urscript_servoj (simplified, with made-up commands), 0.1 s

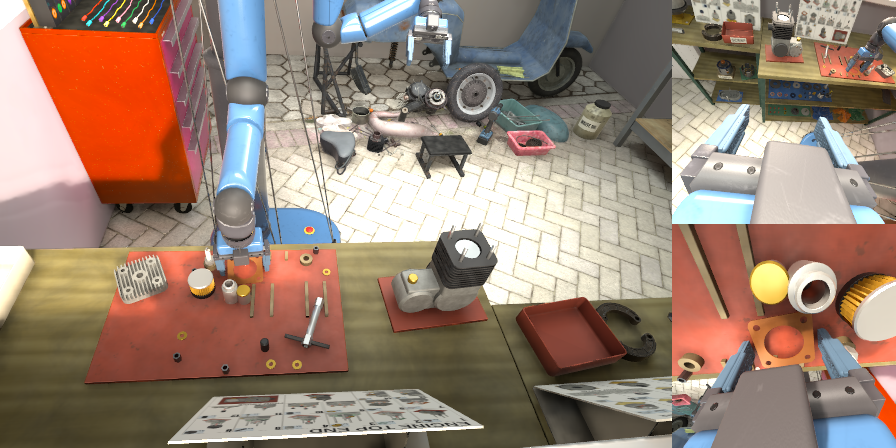R joints 62 -3 87 0 -91 -8, 224 -486 24, -5 10 -99, -81 -58 -1, 92. L joints 30 -6 126 63 -111 -68, 408 189 317, 33 -77 -54, -92 -39 0, 94. Torso joints 814. Base. Camera 612 -946 803, -24 65 -72, 90 43 8
right: servoj([1.0800, -0.0520, 1.5244, -0.0029, -1.5829, -0.1333])
right: rq_move(7)
left: servoj([0.5220, -0.1051, 2.1926, 1.1007, -1.9341, -1.1794])
left: rq_move(0)
set_torso([0.814])
set_base([0.000, 0.000, 0.0000])

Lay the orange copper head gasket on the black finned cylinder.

right: servoj([1.0797, -0.0526, 1.5275, -0.0030, -1.5854, -0.1330])
right: rq_move(42)
set_base([0.000, 0.000, -0.0001])
